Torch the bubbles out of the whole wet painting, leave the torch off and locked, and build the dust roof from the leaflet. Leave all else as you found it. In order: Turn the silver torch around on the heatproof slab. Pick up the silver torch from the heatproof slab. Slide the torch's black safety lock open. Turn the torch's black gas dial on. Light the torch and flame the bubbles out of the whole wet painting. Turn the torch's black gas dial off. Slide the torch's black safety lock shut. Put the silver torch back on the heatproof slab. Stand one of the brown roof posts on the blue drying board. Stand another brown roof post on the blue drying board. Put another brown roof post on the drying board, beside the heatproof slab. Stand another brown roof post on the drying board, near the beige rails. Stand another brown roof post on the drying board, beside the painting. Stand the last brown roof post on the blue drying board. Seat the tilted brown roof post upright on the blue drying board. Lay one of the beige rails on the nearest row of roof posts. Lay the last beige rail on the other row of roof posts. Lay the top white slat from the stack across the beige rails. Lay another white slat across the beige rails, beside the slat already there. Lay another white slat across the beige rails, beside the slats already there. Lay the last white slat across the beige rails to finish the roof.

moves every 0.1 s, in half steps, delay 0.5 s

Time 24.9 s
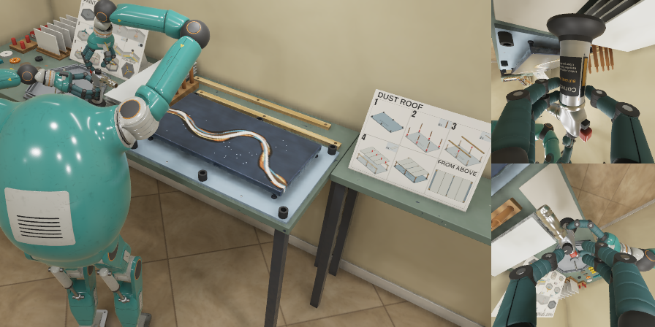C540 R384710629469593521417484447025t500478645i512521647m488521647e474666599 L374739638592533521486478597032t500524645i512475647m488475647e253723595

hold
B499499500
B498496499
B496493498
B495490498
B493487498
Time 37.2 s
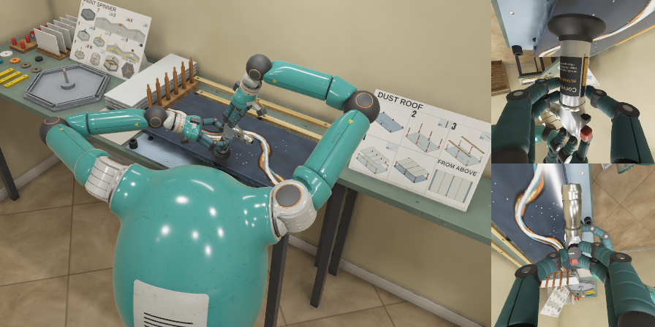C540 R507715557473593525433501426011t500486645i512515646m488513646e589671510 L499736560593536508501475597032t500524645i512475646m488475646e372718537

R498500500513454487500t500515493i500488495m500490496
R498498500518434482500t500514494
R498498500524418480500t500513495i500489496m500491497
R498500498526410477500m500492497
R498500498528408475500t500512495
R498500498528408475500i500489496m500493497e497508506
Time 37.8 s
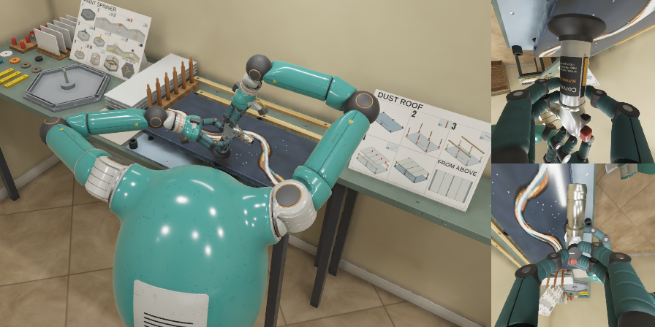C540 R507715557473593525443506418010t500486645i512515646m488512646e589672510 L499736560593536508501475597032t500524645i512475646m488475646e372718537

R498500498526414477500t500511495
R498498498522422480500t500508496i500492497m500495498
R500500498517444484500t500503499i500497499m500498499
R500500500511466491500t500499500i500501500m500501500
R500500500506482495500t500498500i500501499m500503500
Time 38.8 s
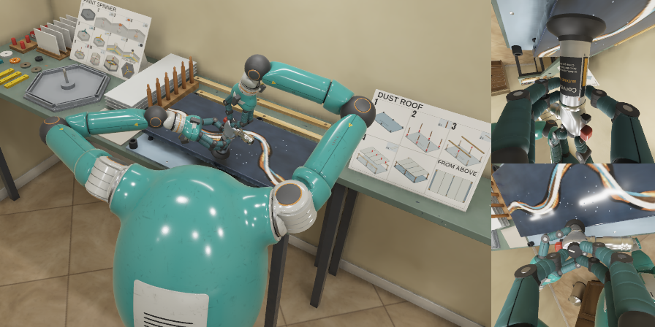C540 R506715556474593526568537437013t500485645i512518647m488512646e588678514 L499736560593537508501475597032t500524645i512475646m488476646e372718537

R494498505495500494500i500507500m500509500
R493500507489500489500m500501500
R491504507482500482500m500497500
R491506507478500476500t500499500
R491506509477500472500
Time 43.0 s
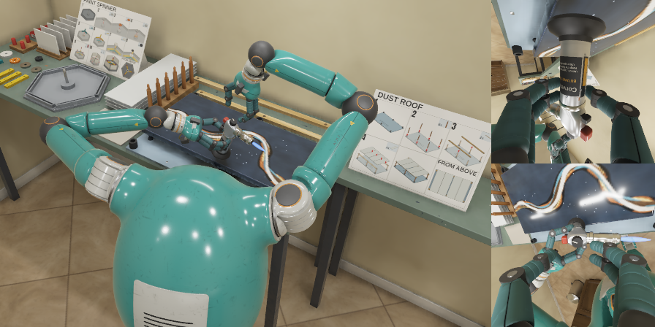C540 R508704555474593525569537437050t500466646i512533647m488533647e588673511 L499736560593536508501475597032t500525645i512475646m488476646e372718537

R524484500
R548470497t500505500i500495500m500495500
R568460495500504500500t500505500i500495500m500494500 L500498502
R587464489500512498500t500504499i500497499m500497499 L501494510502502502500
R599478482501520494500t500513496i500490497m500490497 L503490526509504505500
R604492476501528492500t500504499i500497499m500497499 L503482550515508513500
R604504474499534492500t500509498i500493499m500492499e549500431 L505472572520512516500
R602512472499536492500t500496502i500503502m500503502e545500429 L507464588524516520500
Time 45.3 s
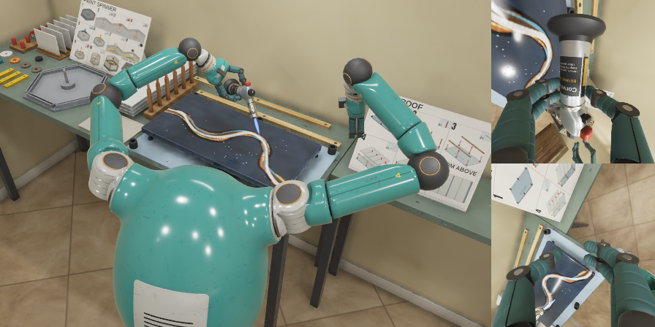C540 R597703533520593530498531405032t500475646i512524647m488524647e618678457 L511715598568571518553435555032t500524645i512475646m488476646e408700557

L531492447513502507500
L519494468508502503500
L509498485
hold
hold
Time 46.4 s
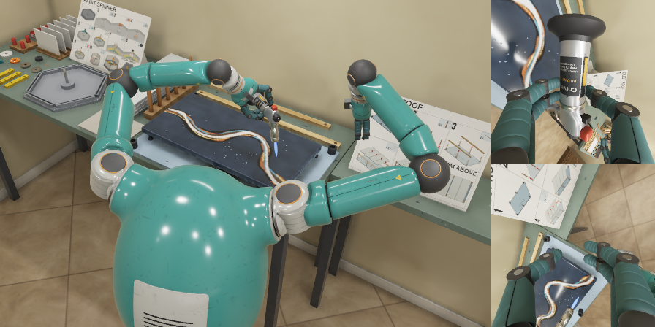C540 R600703532522593529494531405032t500475646i512524647m488524647e619678455 L529711568560572534564431533032t500524645i512475646m488476646e422687557

L497538492
L469520513
L445508534500498500500e439504496
L432500543e427500491
L426498547500498500500e420502486
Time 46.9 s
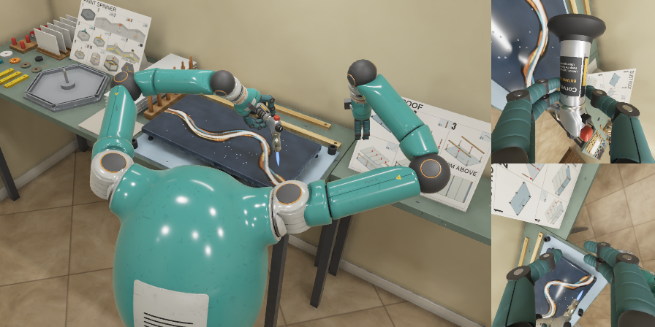C540 R600703532522593529494531405032t500475646i512524647m488524647e619678455 L532720564560573534565431533032t500524645i512475646m488476646e425691558

L422498548500498500500
L424498548500496500500
L424500546500496500500
L424498546500496500500
L422498544500494500500
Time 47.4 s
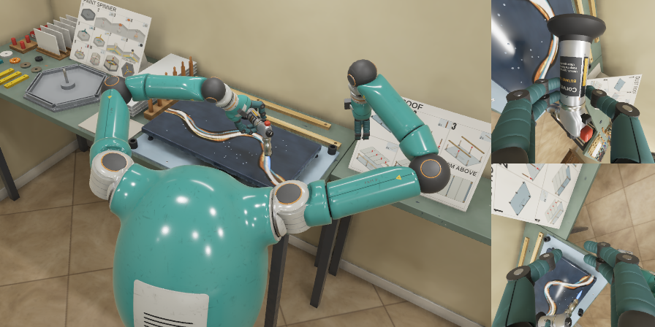C540 R600703532522593529494531405032t500475646i512524647m488524647e619678455 L523726569559572535564431533032t500524645i512475646m488476646e415694558

L422498544500492500500
L422498544500492502500e445492467
L422498544500492500500e448490465
L422498542500490500500
L422498540500490500500
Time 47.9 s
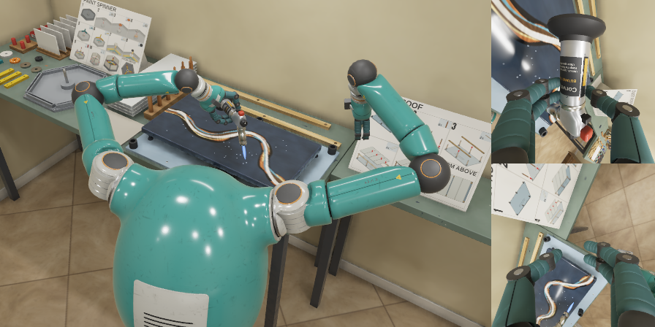C540 R600703532522593529494531405032t500475646i512524647m488524647e619678455 L502726582558572537563431535032t500524645i512475646m488476646e395696552

L422500540500488500500
L422500540500488500500
L422498540500488500500
L419498538500486500500
L419498538500484500500
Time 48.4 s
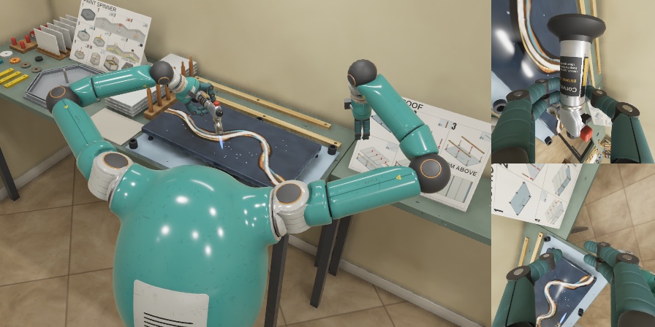C540 R600703532522593529494531405032t500475646i512524647m488524647e619678455 L483726593556572541561431540032t500524645i512475646m488476646e380695543

L421498536500484500500
L421498536500484500500
L419498536500484502500
L419498534500484500500e484488475
L419498532500482500500
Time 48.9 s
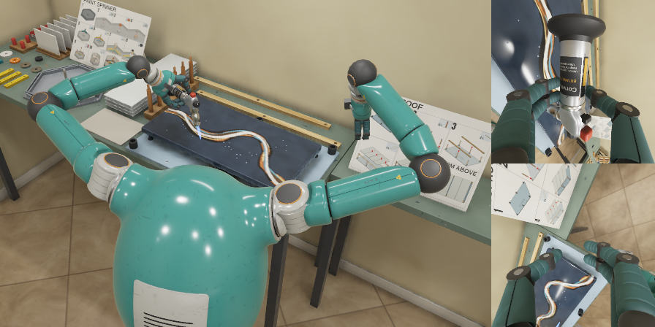C540 R600703532522593529494531405032t500475646i512524647m488524647e619678455 L459726605550572547555431547032t500524645i512475646m488476646e370694534

L419498532502480500500
L419498532502480500500
L417500530500478500500
L418500528500478500500
L420498528500478502500
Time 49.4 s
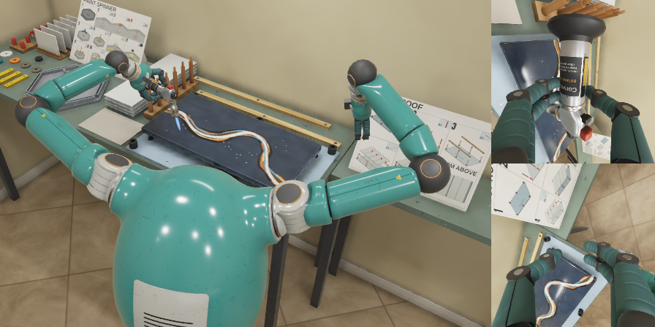C540 R600703532522593529494531405032t500475646i512524647m488524647e619678455 L439725614543573554549431554032t500524645i512475646m488476646e364693527

L430498529500478502500
L459498532500480500500t500470488i500527489
L493500535500484500500
L524498538500488500500
L543498532500492500500
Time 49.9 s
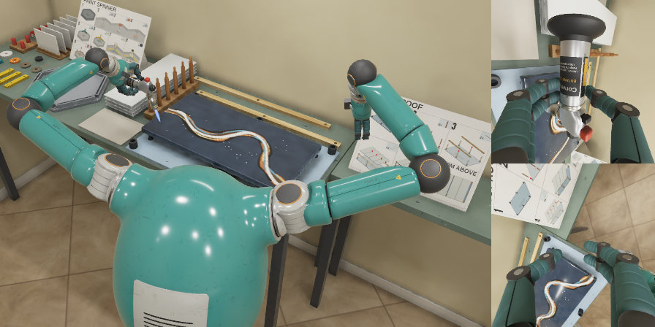C540 R600703532522593529494531405032t500475646i512524647m488524647e619678455 L414725624532572562536431562032t500524645i512475646m488476646e361692522

L561498508502504500500
L573498485502514500500e511496513
L580498472500520500500
L583498468500522500500
L581500468500522500500
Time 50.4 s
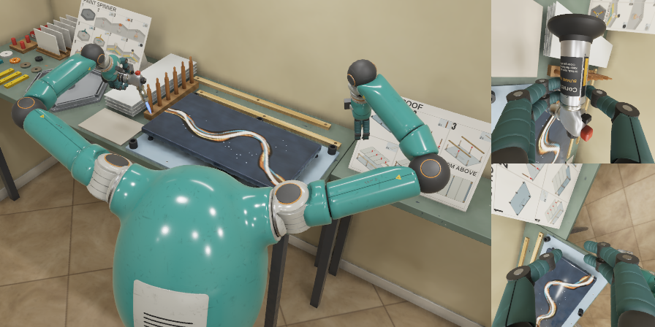C540 R600703532523593529494531405032t500475646i512524647m488524647e619678455 L406725633521572566526431568032t500525646i512476646m488476646e364693527

L581500468500522500500
L581500466500520500500
L583498464500518500500
L583498464500518500500
L579498466500518500500e522496520
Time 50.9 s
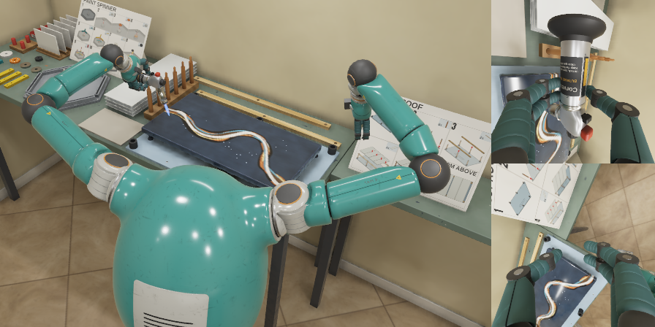C540 R600703532522593529494531405032t500475646i512524647m488524647e619678455 L425725630528572563533431564032t500525646i512476646m488476646e368694532

L581500464500516498500
L579500462500514498500
L579500462498514500500
L579498462500514500500
L580498460500512500500
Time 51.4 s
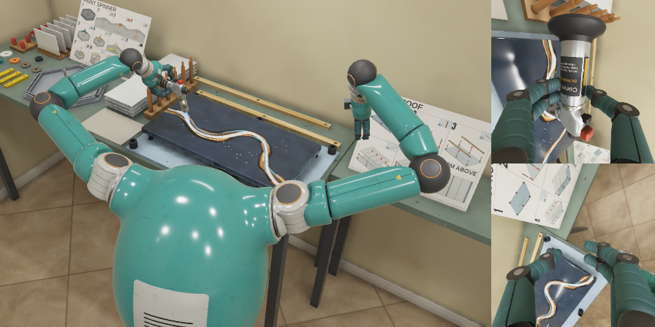C540 R600703532522593529494531405032t500475646i512524647m488524647e619678455 L448726621539572557545431557032t500525646i512476646m488476646e372695536

L580498458500512500500
L578500458500510500500
L578500458500510500500e543496526
L578500458500510500500
L578498456500508500500
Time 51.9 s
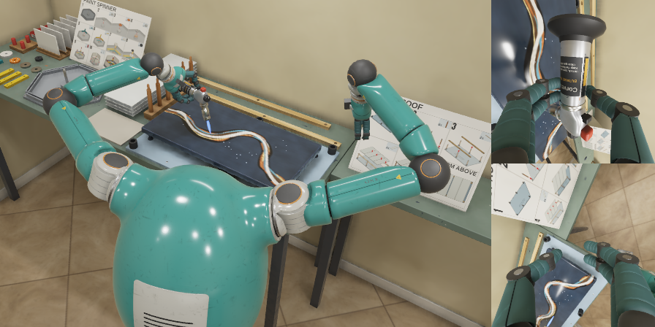C540 R600703532522593529494531405032t500475646i512524647m488524647e619678455 L470726611547572551552431550032t500525646i512476646m488476646e380696543

L576498456500506500500
L576500456500506500500
L576500454500506500500
L576498452500504498500
L576498452500504498500e568492515
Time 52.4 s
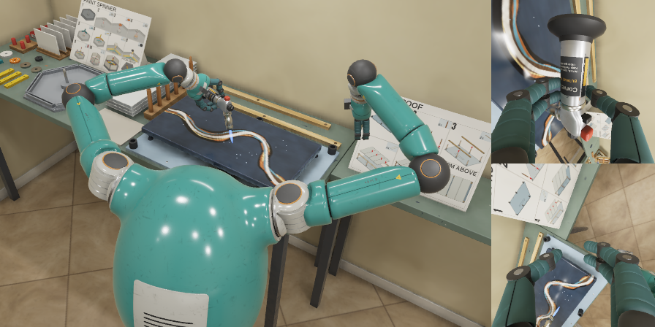C540 R600703532522593529494531405032t500475646i512524647m488524647e619678455 L490726600551572546556431545032t500525646i512476646m488476646e392696551

L576500452e569488511
L576500452500502500500
L574498453
L566498457
L553492467
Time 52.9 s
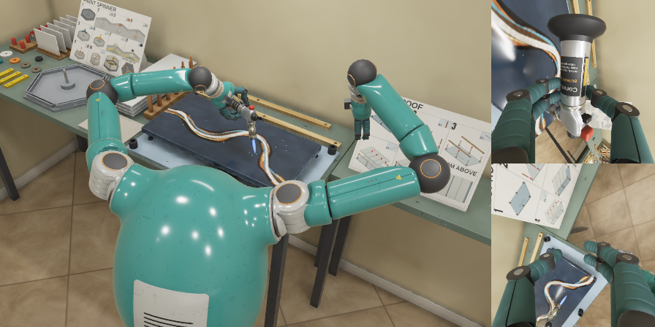C540 R600703532523593529494531405032t500475646i512524647m488524647e619678455 L513726587554572543559431542032t500525646i512476646m488476646e408696557

L531478489
L509462511502496500500
L493446531500494500500
L488440537500494500500
L487448533500494498500
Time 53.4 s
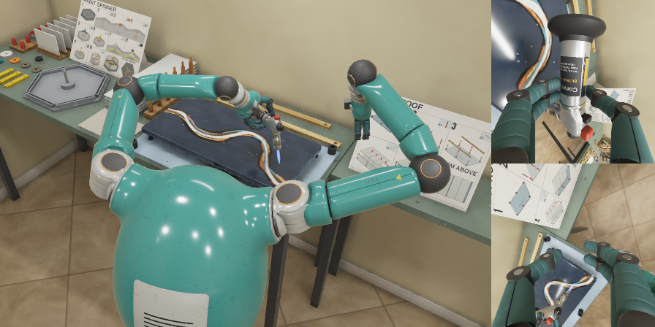C540 R600703532522593529494531405032t500475646i512524647m488524647e619678455 L533726574555573542560431541032t500525646i512476646m488476646e428694559

L492468521
L495484511500498500500
hold
hold
hold
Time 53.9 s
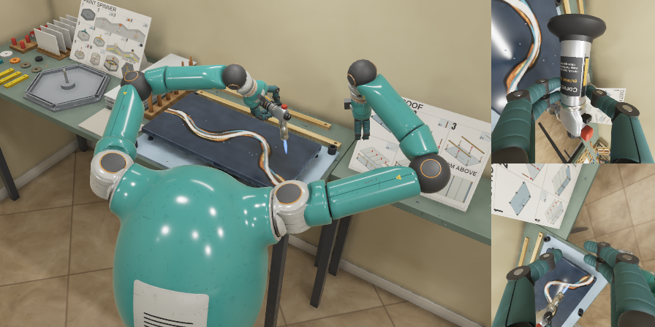C540 R600703532522593529494531405032t500475646i512524647m488524647e619678455 L536717577553573544559431543032t500525646i512476646m488476646e432688558

L506512497
L514526497500498500500
L525548493500494500500
L531560493502492500500
L524556496502492500500
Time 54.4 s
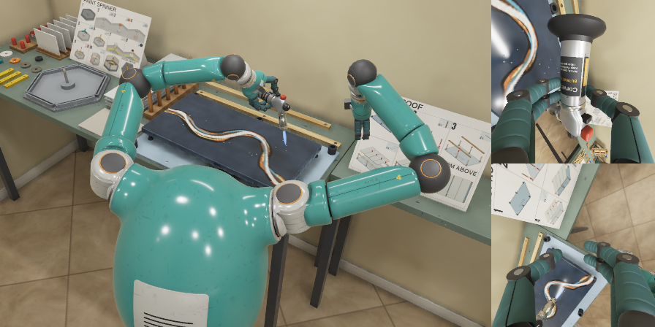C540 R600703532522593529494531405032t500475646i512524647m488524647e619678455 L535711581553572545557431544032t500525646i512476646m488476646e432686557

L506540503e506514501
L476520520500498500500e474506505
L447506535
L432502545
L426496547
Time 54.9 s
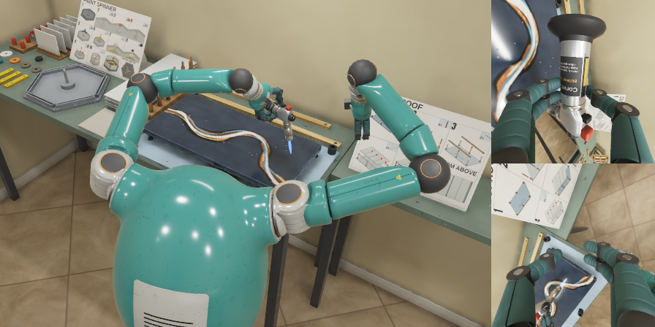C540 R600703532522593529494531405032t500475646i512524647m488524647e619678455 L539720580551572547556431546032t500525646i512476646m488476646e437691558

L424498548498498500500t500469487i500526490
L422498548
L424498548500496500500
L422500548
L422500546500496500500e438498484
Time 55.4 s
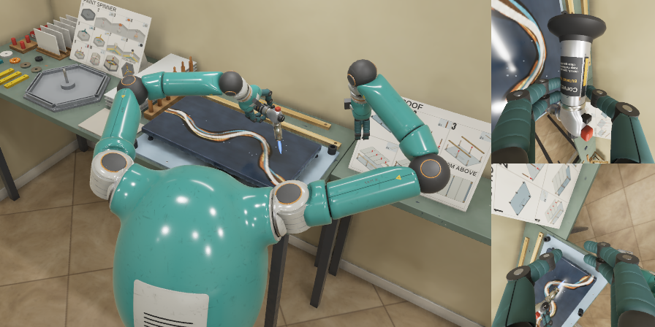C540 R600703532522593529494531405032t500475646i512524647m488524647e619679455 L529726588550572549555431547032t500525646i512476646m488476646e429694559

L422498544500494500500
L422496544500492500500
L422502544500492500500
L422498544500492500500
L422498542500490500500
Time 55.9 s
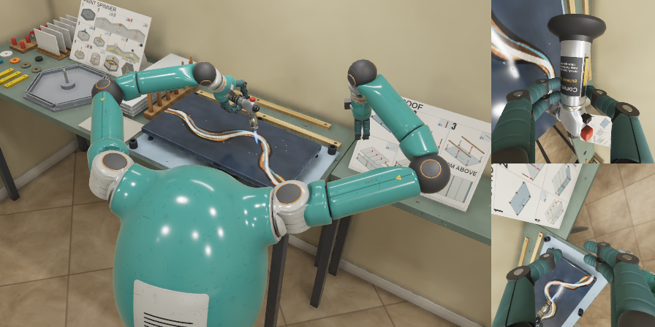C540 R600703532522593529494531405032t500475646i512524647m488524647e619679455 L508726601548572549553431549032t500525646i512476646m488476646e410696557

L422498540500488500500
L420498540500488500500
L420498540500488500500e462494478
L420498540500488500500e466492479
L421498538500486500500
